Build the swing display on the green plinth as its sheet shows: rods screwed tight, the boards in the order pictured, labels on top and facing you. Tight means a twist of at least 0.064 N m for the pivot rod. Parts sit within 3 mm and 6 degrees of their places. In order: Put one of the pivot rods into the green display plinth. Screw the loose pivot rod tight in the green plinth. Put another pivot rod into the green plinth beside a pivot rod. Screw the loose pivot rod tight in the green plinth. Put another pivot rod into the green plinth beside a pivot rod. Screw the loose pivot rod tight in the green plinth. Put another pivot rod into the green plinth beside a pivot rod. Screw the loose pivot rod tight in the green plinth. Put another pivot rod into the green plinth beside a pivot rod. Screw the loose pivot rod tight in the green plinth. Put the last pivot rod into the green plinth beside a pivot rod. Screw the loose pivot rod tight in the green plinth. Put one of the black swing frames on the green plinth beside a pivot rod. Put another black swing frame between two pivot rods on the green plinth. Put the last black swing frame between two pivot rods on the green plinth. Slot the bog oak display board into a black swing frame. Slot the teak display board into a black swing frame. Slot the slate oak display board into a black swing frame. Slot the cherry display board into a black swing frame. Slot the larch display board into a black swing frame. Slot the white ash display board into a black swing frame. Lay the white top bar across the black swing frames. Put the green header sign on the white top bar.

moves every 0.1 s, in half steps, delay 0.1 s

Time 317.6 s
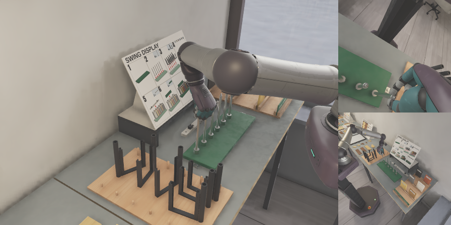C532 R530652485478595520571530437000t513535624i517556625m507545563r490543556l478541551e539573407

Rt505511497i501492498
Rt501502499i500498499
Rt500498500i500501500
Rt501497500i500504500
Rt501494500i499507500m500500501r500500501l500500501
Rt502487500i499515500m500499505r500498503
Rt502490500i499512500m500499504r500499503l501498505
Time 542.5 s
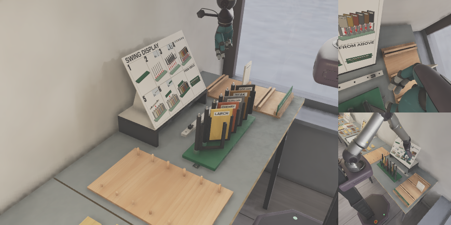C532 R561628575514589457495544590021t515529624i524565626m506565625r490540566l479539559e607503538

R568510600517460507500e549506544
R569514583520458510500
R565516563522458511500
R559518547523458513500
R555518533525460516500
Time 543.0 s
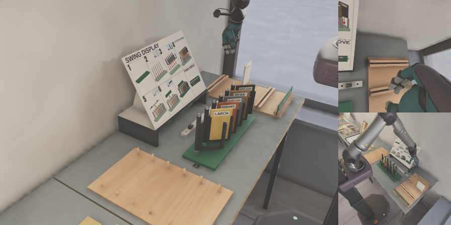C532 R575631593518595474467531589021t515529624i524565626m506565625r490540566l479539559e617503545

R553518524522460517500
R554518520521460519500
R554518520519458520500
R554518520518458522500
R554518522517458522500
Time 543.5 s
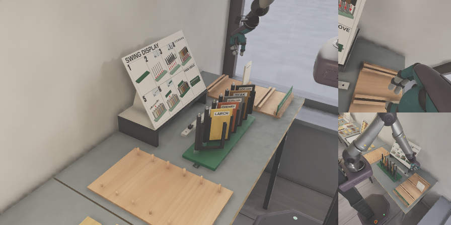C532 R585635599510599492439512578021t515529624i524565626m506565625r490540566l479539559e622503547

R553520526515458521500
R552520536513458520500e579534557
R553518553509462517500e591542560
R555518575506468514500e579550557
R557520596502478507500e554556551
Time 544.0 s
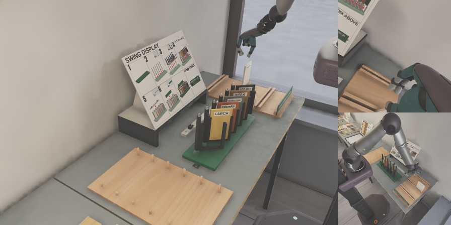C532 R595639608498600502419497558021t515529624i524565626m506565625r490540566l479539559e636510558

R555528608
R548542604500496500500
R539554587
R526554554
R513542525
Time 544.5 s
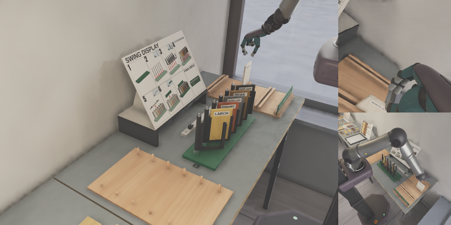C532 R604648628497600502416496554021t515529624i524565626m506565625r490540566l479539559e639524567

R505524506
hold
R501502498
hold
hold
hold
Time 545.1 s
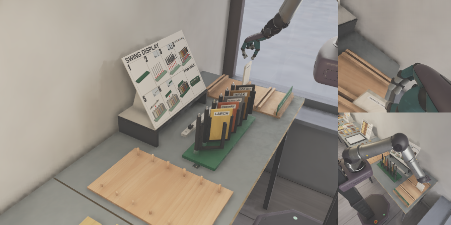C532 R605651629497600502416496554021t515529624i524565626m506565625r490540566l479539559e639527568

hold
R499498496
R498498493
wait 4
R501508496
R504520495
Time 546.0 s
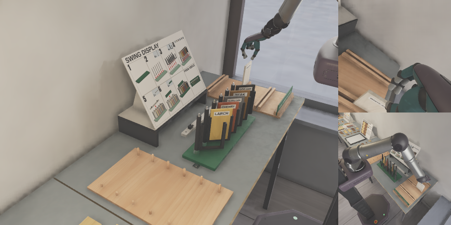C532 R604651628497600502416496554021t515529624i524565626m506565625r490540566l479539559e639527568

R504538493
R504548495502500501500
R502546494
R501536496e511532512
R501522496e510520507
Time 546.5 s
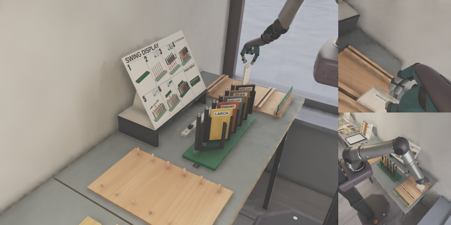C532 R605659628497600503416496554021t515529624i524565626m506565625r490540566l479539559e641534571

hold
R501502498
Rt500506500i500493500m500495500
hold
Rt500505500i500493500m500494500
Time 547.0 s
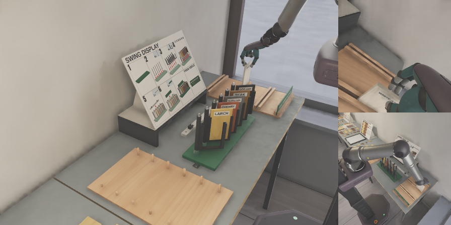C532 R605662628496600503416496554015t515532624i524561626m506562626r490540566l479539559e642535571

Rt500505500i500493500m500494500
Rt500504500i500493500m500494500
Rt500501500i499496499m500494500
Rt501505499i499494498m500498499
Rt502515495i498492497m499495497r500501498l500500499
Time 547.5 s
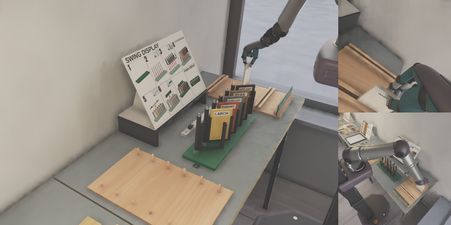C532 R605661628496600503416495554005t515534625i524554626m506554626r490540566l479539559e641535571

Rt503524491i497489496m499492495r500500497l501500497
Rt503525490i496487495m499490495r500500497
Rt503525490i496486494m500490494r500500497l501501497
Rr500500497
Rr500500497l500500498
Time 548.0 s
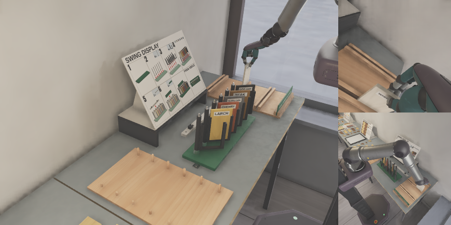C532 R605662628496600503416496554002t515536625i523554626m507554625r490540561l479540555e642535571

Rt503524490m498490495r500500497l500500498
hold
Rr500501497l500501498
hold
R501490496
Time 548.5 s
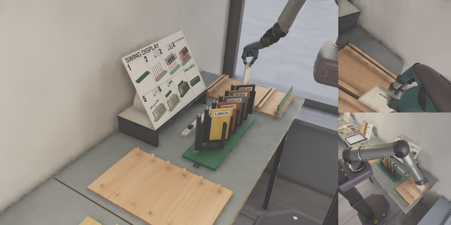C532 R605662628496600503416496554002t514537624i523554626m506554625r490541557l479541552e642535571

R501478496r499501499l500501499
R500450494
R497420489
R491392474t503524490r500502499
R483380453e493392448
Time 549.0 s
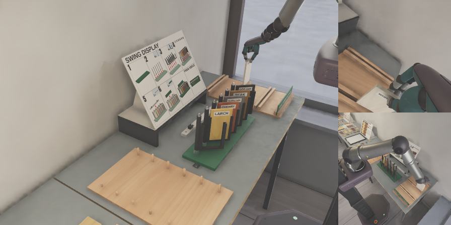C532 R604651627496600503416495554002t514537624i523554626m506554625r490542556l478542551e640526567

R476384428
R467396407
R459412392499504502500
R454424380499512502500
R454438376499520504500e472418421
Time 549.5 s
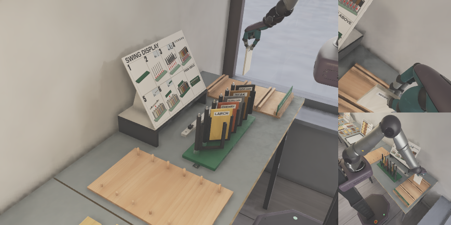C532 R597630609496600504418494556002t514537624i523554626m506554625r490543556l478542551e640504554

R459450377501526504500e433428411
R462460382502530507500e408440404
R460464382504530507500
R458464375505530506500
R458464368505528506500
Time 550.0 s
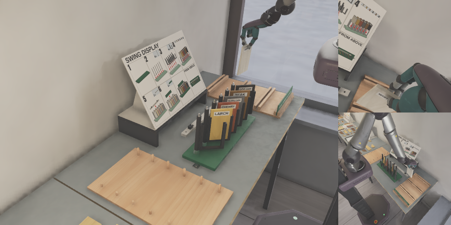C532 R588622585492599506430490571002t514537624i523554626m506554625r490543556l478542551e624491534

R457464366503526503500
R455464365503524503500
R454464367501522502500
R455464372499522502500
R457466377498520501500t503524490i498487495
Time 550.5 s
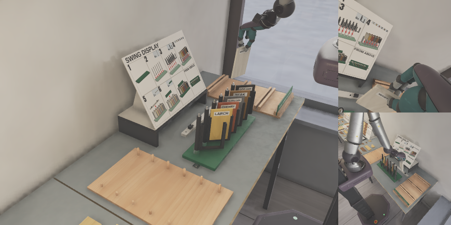C532 R578614558491599510444487581002t514537624i523554626m506554625r490543556l478542551e613484507

R460468384498520499500e502482367
R460472390496520499500e509488371
R462472397496520499500
R462474403494520500500
R465474408494518500500e527496416
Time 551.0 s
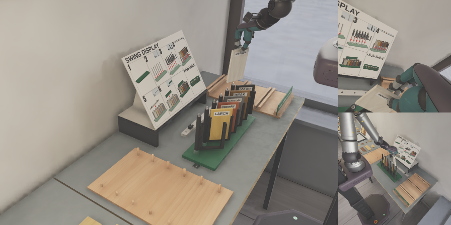C532 R569608536493599509456488589002t514537624i525553626m506555625r490543556l478542551e615481481

R466476413494520500500e531492459
R463476406492528500500e531488495
R461476392490538499500
R457478377490538499500
R456482368492532500500
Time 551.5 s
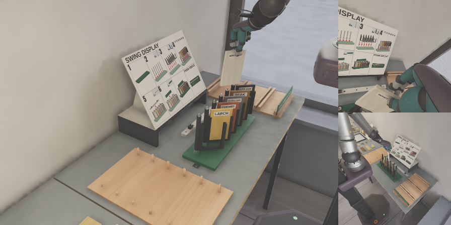C532 R560603516493600506475492596002t514537624i525553626m506555625r490543556l478542551e620479476

R455492363494520500500
R457506366
R463536387e451534448
R469564414e435548439
R476582447e428556441
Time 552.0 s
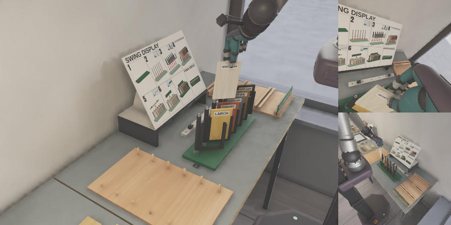C532 R551607490494600504483495598002t514537624i525553626m506555625r490543556l478542551e612484467

R479584473e431556452
R480572490e442550464
R484558497
R484544497
R488534498
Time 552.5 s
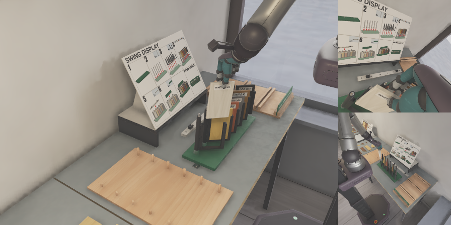C532 R547621487494600504483495598002t514537624i525553626m506555625r490543556l478542551e601494460

R492520500
R498510501500500500500
hold
hold
hold
hold
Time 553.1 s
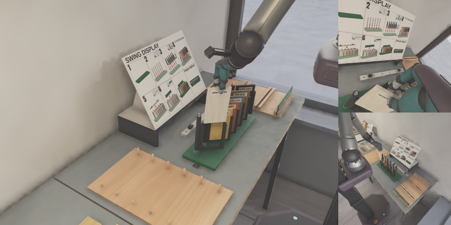C532 R545624487494600504483495598002t514537624i525553626m506555625r490543556l478542551e598497459

hold
R504498501
R505498504
Rt504524490
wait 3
R501498502500508500500
R501500504498514499500
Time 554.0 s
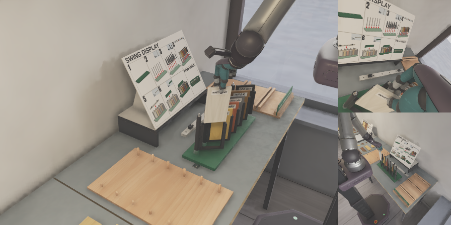C532 R546624487494600504484495599002t514537624i525553626m506555625r490543556l478542551e598496459

R500502508498520499500
R500502508498520499500
hold
R501500502500508500500
hold
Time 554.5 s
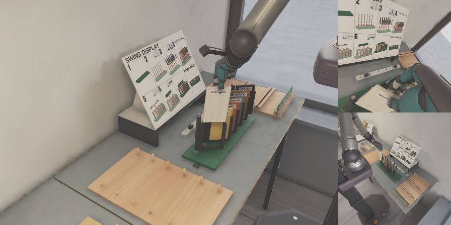C532 R545625488495600504495496600002t514537624i525553626m506555625r490543556l478542551e596498460

hold
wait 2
R502502501
R501506502
R501508502
R503510503
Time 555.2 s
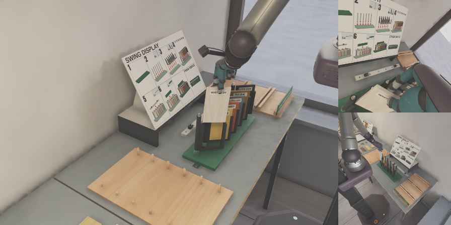C532 R545625488495600504496496600002t514537624i525553626m506555625r490543556l478542551e595499460

R506510502
R508510500
R508510500
R506510500
R504506501
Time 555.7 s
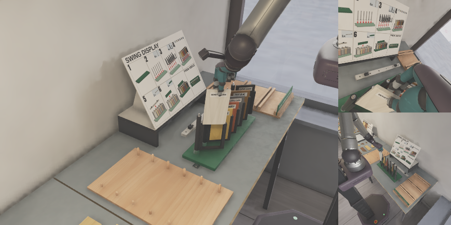C532 R545628488495600504496496600002t514537624i525553626m506555625r490543556l478542551e594500459

hold
hold
Rt505524490
hold
hold
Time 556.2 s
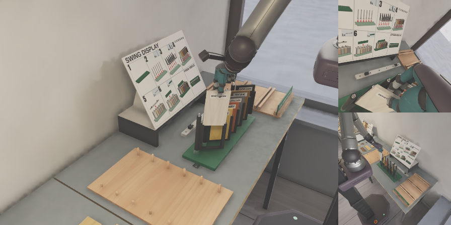C532 R545629488495600504496496600002t515537624i525553626m506555625r490543556l478542551e593500459

R500508500501500498500
R496516499501500496500e483520493
R492530500500500492500e474530490
R490540499502498492500e470538489
R494556500e466550481
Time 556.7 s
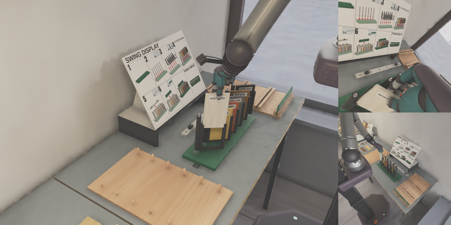C532 R544633488498600505495495600002t515537624i525553626m506555625r490543556l478542551e590504458

R498570499502494499500
R502576499504494501500
R504578499
R504568499
R504556501
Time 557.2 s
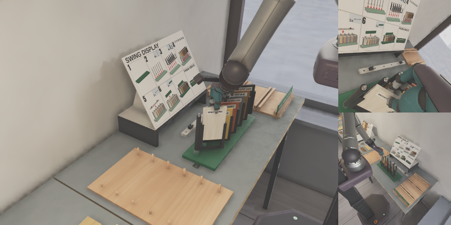C532 R544648488499600507492493599002t515537624i525553626m506555625r490543556l478542551e583517453

R502542501
R504530501e490530484
R504518501
hold
Ri496486494
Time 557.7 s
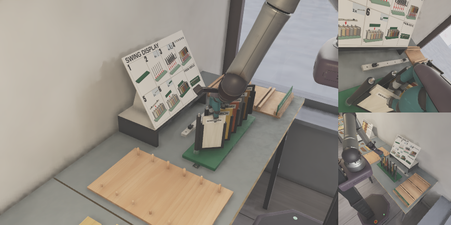C532 R544654488499600507492493599002t515537624i525553626m506555625r490543556l478542551e581522451

hold
hold
R502500501t502513496i498493498m500494498
Rt500501500i500501500m500499500
Rt500498500i500502500m500502500
Rt500496500i500504500m500504500
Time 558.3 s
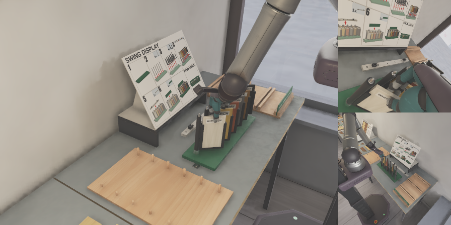C532 R544654488499600507492493599006t514535625i525555626m506556626r490543556l478542551e581522451

Rt501494499i499511499m500508499r500499502l500499501
Ri499509499m500506499r500496503l500500503
Rt500499500i499505500m500503500r500499505l500499504
Rt500501500i499500500r500499503
Ri500498500r500500502l501498504
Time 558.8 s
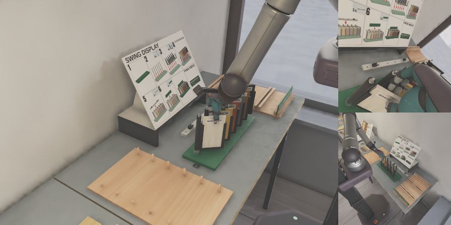C532 R543654488499600507492493599018t515530624i524564626m506563625r490541560l478541555e581523451

Rr500501504
Rr500501504l501499503
hold
Rr500500502l500500501
Rr500499501l500500501
R504496501
R504486501r500499501
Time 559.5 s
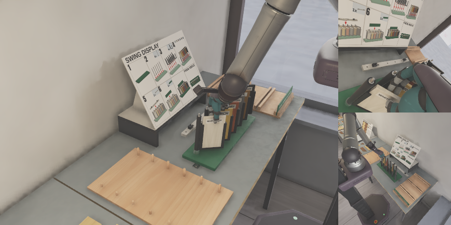C532 R543654488499600507492493599016t515531624i524562626m506563626r490541566l479539559e581522451

R504468501
R502438507
R503412520500498500500t500494500i500506500m500506500
R504406551500494500500t500485500i500516500m500515500e536422540
R506416579500486500500e534430539
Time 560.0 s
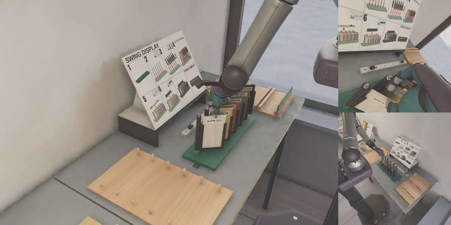C532 R543644490499600507492493599023t515528624i524566626m506566626r490540566l479539560e585512455

R506440579501460502500
R506458558501434502500
R510474530503430503500
R512482514504444501500e539510424
R512486508503460503500e534522420
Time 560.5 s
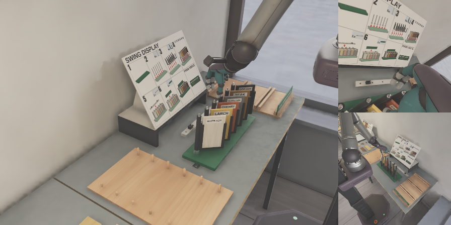C532 R544633502495600507460492591047t515516624i524578626m506577626r490540566l479539560e593505451

R510486509501468502500e527520439
R511486512501470502500e514502481
R511486512502470501500e499476533
R511484514503466503500e486452588
R510476516504454507500e484438629
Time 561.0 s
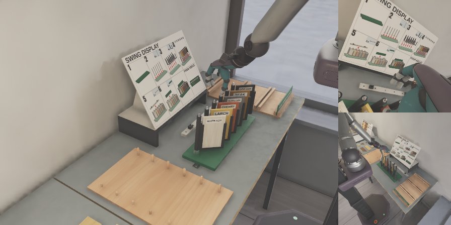C532 R546631504493599507440490579047t515516624i524578626m506578626r490540566l479539560e595504450

R511468518503442509500
R513460519503434511500
R515454521502426513500
R518452524502422515500
R517452526499418516500
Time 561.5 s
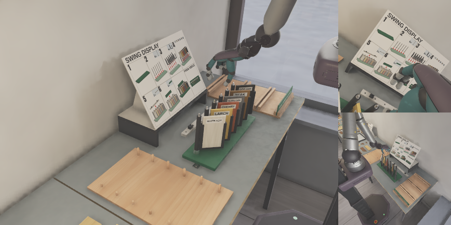C532 R547624508484599506414483548047t515516624i524578626m506578626r490540566l479539560e596492480

R519454529497418516500
R518458530496418513500e536484625
R517464534497418511500e531494607
R516470536497416510500e519504591
R513480541496410505500e503518580
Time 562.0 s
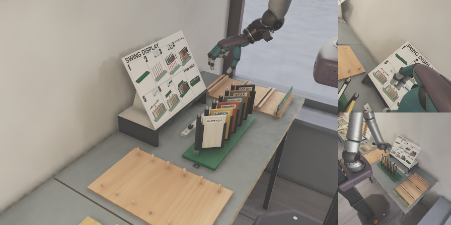C532 R550615513475596492404474494047t515516624i524578626m506578626r490540566l479539560e603489504

R512490545498404501500
R507504548501398498500
R504516549504396495500
R497530545511396493500
R494544542515396492500
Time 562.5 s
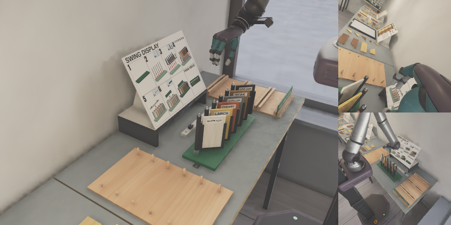C532 R551615521485596478429473434047t515516624i524578626m506578626r490540566l479539560e596498517

R489556538521396494500
R485566535523398494500
R482572532525398499500
R483576528526400504500
R486576527525400507500
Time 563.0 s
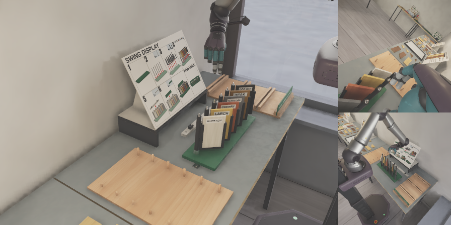C532 R548627529502599488492488401047t515516624i524578626m506578626r490540566l479539560e581515518

R488574528524400509500
R490568528521398513500e448570451
R492560527517398513500e445572425
R495556532511404512500e449576414
R499554539508414509500e454582424
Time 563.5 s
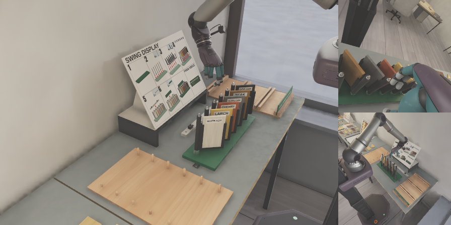C532 R545642536497600503559504420047t515516624i524578626m506578626r490540566l479539560e571530507

R501568552505438506500e464594454
R501588565503464503500
R503612566
R504628556
R505632539
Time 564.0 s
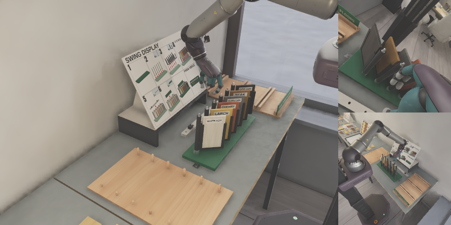C532 R545659547493600504583508445047t515516624i524578626m506578626r490540566l479539560e565551506

R504628522
R503608509
R503580503
R502548501
hold
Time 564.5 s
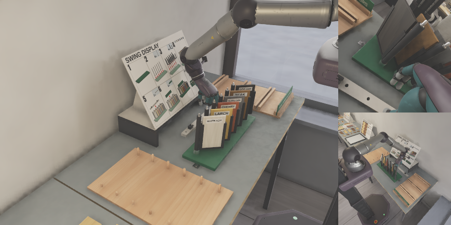C532 R545682551494600504583508445047t515516624i524578626m506578626r490540566l479539560e567570512

R502508501
hold
hold
hold
R499510502
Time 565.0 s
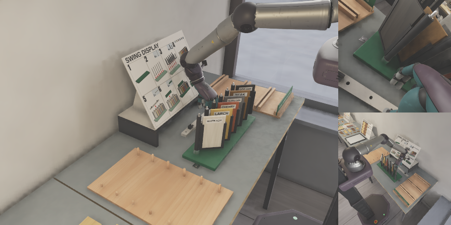C532 R545684551493600505583508445047t515516624i524578626m506578626r490540566l479539560e567571512

R494524505
R494538505
R497546503
R499542502
R502534501500500500500t500502500i500499500m500499500
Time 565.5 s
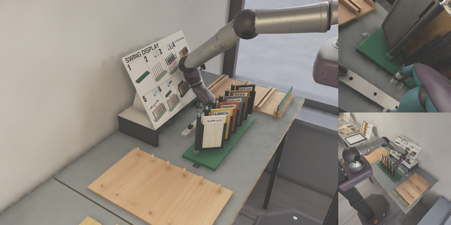C532 R544691551493600504583508445047t515516624i524578626m506578626r490540566l479539560e569580515

R504520499t500506499i500497499m500497499r500500499l500500499
R507510498499500498500t500504500i500496500m500496500r499500500l501500500
R507502498t500506499m500497499r500500499l500500499
R509502497499500498500t501512498i499494499m500495498r500500497l500500497
R511502497499500498500t501518496i499492498m500492497l501500497
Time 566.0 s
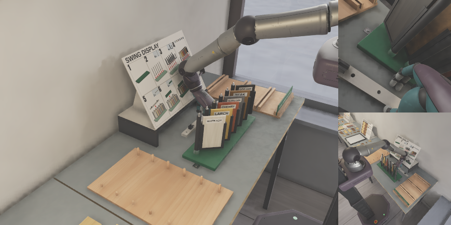C532 R544694551494600504583507445034t515524623i524573625m506572624r490540565l478539558e571583516

R510502495497500497500t501513498i499494499m500495499r500500497l501501497
R509500497t501509498i500497499m500497499r500500497l501501498
R509500497497500497500t501509497i500496499m500496499l500500498
Rt501512497i499491499m500491499r500500497l500500498
Rt501510498i499492499m500492499l500500498
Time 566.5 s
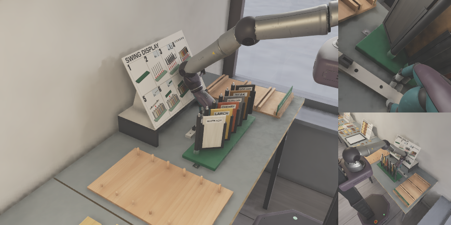C532 R546694550497600502583504445021t516532622i523568624m506568623r490540560l479540554e571584516

Rr500501497l500501498
Rl500501498
R502502501t501515495i500492498m500492497
Rt501516495r500501499l500501499
Rt501517495i499490498m500490497l500501499
Rr499501499
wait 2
